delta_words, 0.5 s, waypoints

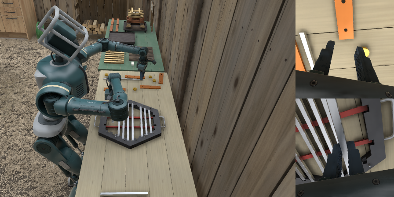R -133 904 1122, 0 100 0, -100 0 0, 12. L 25 943 1570, 1 100 -1, -25 -1 -97, 36. Base. Camera 1037, 4 59 81, 100 -7 0

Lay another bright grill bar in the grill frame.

R left 3 up 1 away 12 ccw 3 close 12 L left 13 down 14 away 95 ccw 18 B500500500
